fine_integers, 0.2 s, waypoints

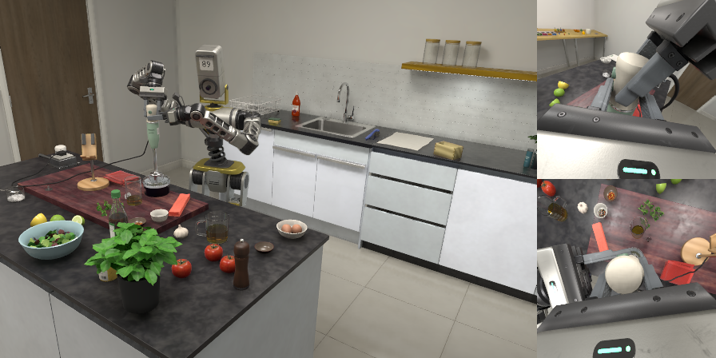R 517 -107 407, 39 6 -92, 15 -99 0, 44. L 515 -106 397, 15 -98 -15, -99 -15 1, 44. Base. Camera 2198 851 831, -91 -22 -36, -25 97 3
51718,-10697,40682,-30341,-2312,-6280,4408,51485,-10643,39652,14424,-12348,12282,4446,0,0,0

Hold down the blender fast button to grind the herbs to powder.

51638,-10647,40330,-30362,-2310,-6181,3399,51649,-10577,39942,14412,-12271,12387,3486,-1,-1,0
